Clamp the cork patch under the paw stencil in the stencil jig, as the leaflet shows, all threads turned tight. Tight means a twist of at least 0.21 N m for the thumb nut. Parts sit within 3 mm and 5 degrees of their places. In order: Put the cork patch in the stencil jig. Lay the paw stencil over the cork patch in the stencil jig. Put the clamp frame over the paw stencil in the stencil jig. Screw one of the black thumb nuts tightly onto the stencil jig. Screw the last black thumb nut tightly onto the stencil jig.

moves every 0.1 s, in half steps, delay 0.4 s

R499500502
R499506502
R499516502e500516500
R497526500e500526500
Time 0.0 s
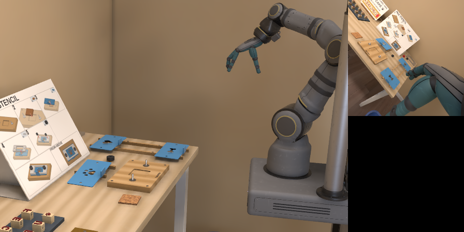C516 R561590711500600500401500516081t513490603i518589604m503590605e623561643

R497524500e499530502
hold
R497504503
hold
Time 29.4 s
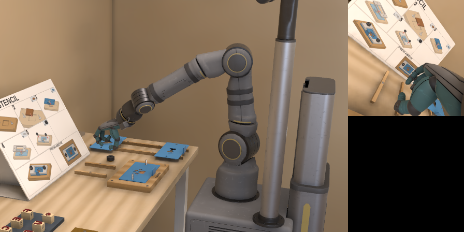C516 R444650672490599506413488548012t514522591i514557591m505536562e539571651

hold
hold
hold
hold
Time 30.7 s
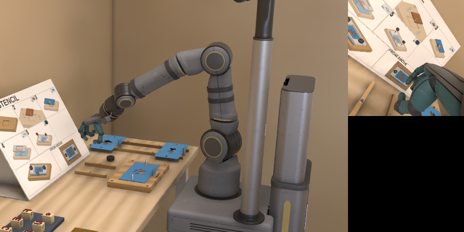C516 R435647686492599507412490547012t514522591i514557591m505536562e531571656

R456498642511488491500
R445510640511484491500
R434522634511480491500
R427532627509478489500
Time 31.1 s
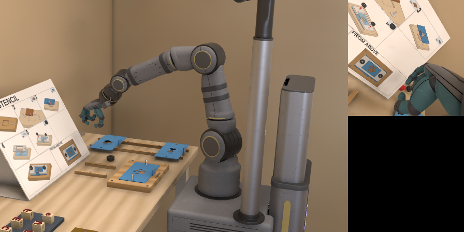C516 R432642713497599512411492544012t514522591i514557591m505536562e523574666

R429542613509478489500
R434552601508480491500
R450564576508484494500
R465576549505490497500
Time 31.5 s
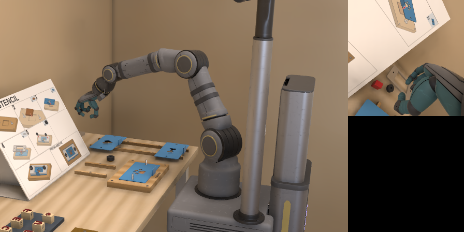C516 R422644738502598518406496534012t514522591i514557591m505536562e510587685

R482570524
R491554511
R497530503
R498514499
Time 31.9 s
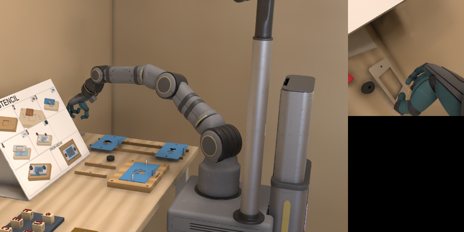C516 R412654756505597522403500523012t514522591i514557591m505536562e497609696

hold
hold
hold
R500500500
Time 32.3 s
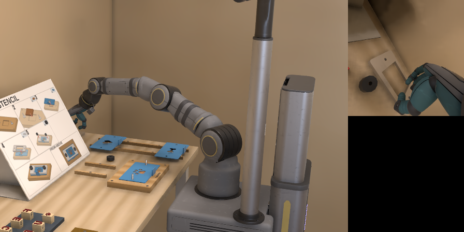C516 R410663758505597523402500522012t514522591i514557591m505536562e496613697

hold
R501500498
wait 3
R498516499
R497532500
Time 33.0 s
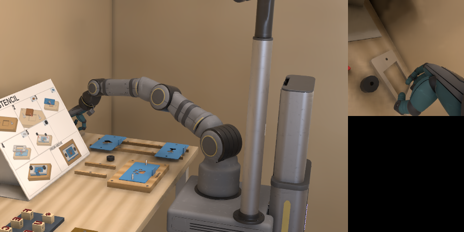C516 R410664758505597523402500522012t514522591i514557591m505536562e496613697

R498544499
R498540499500498500500
R500534500
R500528500
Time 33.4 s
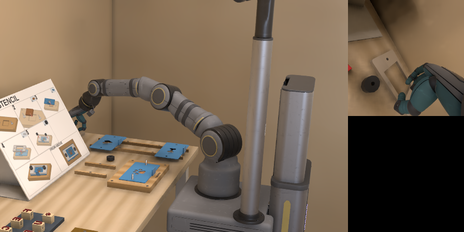C516 R410666758505597523402500522012t514522591i514557591m505536562e496613697

R500518500
hold
R500502500
hold
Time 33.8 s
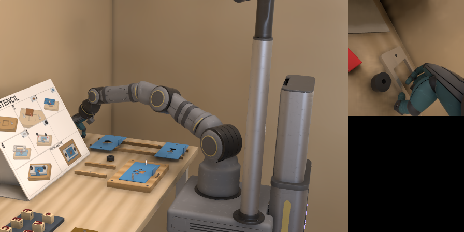C516 R410673758505597523402500521012t514522591i514557591m505536562e496616698

hold
Rt500505500i500496501
hold
Ri500495501
Ri501495500
Ri501495500
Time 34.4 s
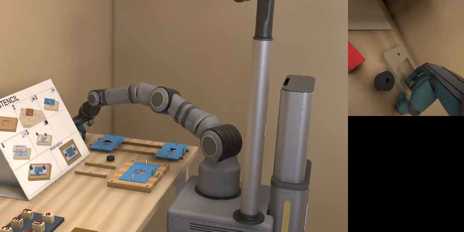C516 R410674757505597523402500521011t514522591i514556591m505536562e496616698

Rt500501500i500495500
Rt500502500i500495501
Rt500503500i500500501
Rt500499500i500499500
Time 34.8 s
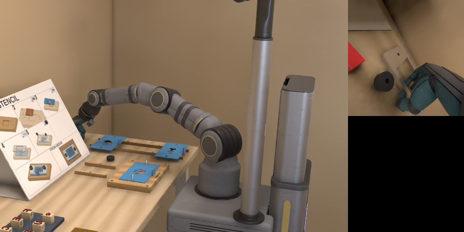C516 R409674757505597523402500521004t514527591i515551591m505536562e496616698

Rt501505497i501495497m500500499
Rt501510494i502489494m500500497
Rt502515491i503486491
R500494500m500500497
R500482500t502515491i503486491m500500497
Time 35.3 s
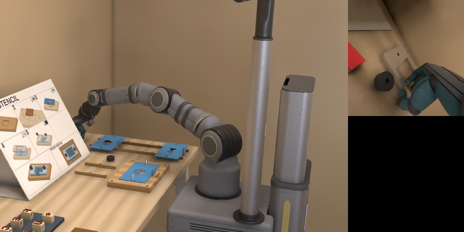C516 R410674757505597523402500521002t514528591i515548591m505536562e496616698

R500458500t502514493i503487493
R501432498t501509496i501491496m500500497
R503414497t501506497i501492496
R503408497t502507497i502492495m500500497
R504414498t502509496i502490493
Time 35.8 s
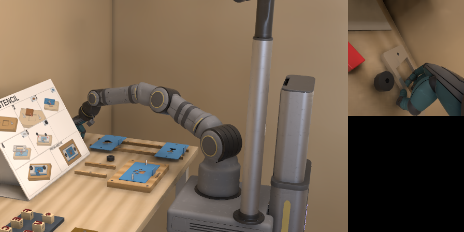C516 R410672758505597523402500521001t514529590i515547591m506536558e496615697

R501432498t503510495i503489492m500501498
R501456498t503512494i502487491
R500478500t503513493i501486490
Rt503515491i504485489
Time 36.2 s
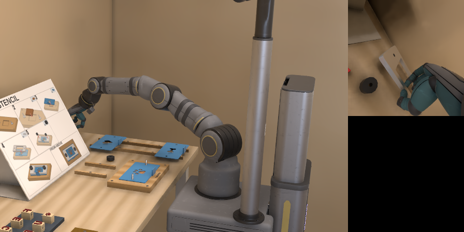C516 R410658757505597523402500521001t514529590i516547592m506536555e496612696

hold
Rt503515492i503485489
hold
R507498498502506501500
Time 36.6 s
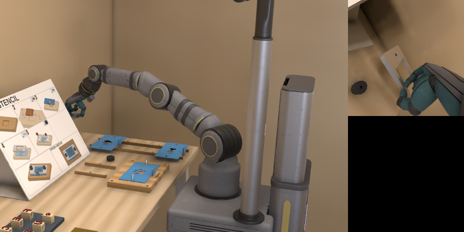C516 R410650757505597523402500521001t514529590i516547592m506537553e495612695

R521498491503518505500
R536496486505530510500
R558498476509548513500
R577500469511564518500
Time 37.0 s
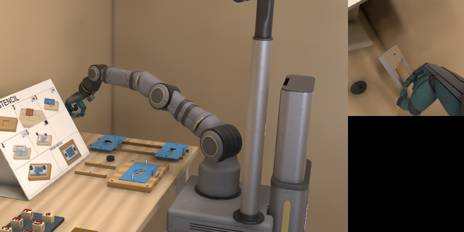C516 R410650757505597523402500521001t514529590i516547592m506537553e496611695

R592502458513580516500e515408378
R600502452512592513500
R597498446510598506500
R592494445510600501500
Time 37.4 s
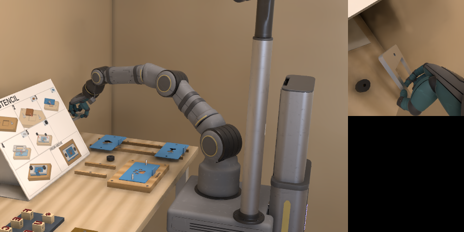C516 R417650754505596526409493542001t514529590i516547592m506537553e503592685

R585494441507600498500
R579498436504600495500
R572502430503600497500
R567502423501600496500
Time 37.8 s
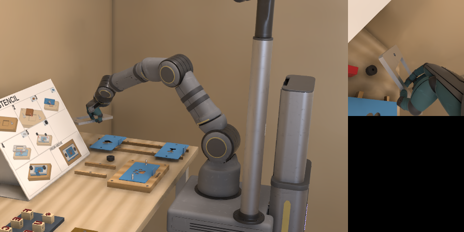C516 R435651745513595528447483583001t514529590i516547592m506537553e502583664

R562504419501600496500
R556506414498598496500
R552508410498598496500
R547510403497598497500
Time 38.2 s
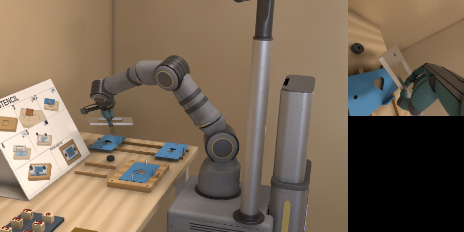C516 R450651733527595517505481598001t514529590i516547592m506537553e498585656

R542512396497598497500
R536514391497598497500
R530516389497598497500
R527518386497596497500
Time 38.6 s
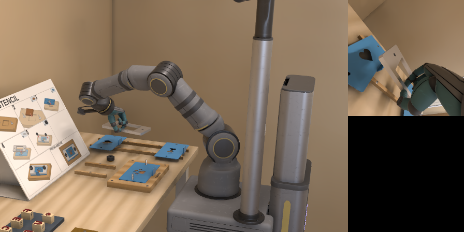C516 R460652717532595497561482577001t514529590i516547592m506537553e494589655

R520522388497588497500
R515522391497578497500
R509522402497564497500
R505520415497550497500
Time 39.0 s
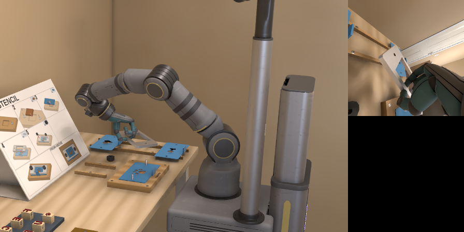C516 R466655697524595479594483529001t514529590i516547592m506537553e493590654

R502516433496534499500
R502510452496524499500
R501506472t504515492i503485488
R500502487498506499500
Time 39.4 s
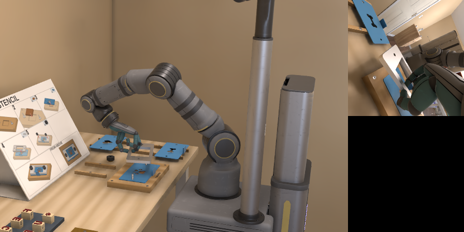C516 R469659678512595470597482483001t514529590i516547592m506537553e495588651

R500500497498502499500
R499498502
hold
hold
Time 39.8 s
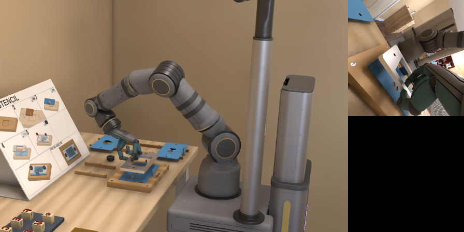C516 R469661670508594468594482470001t514529590i516547592m506537553e497587650

R502504501498500499500
R502512501498502499500
R502516501
R500516503498502499500
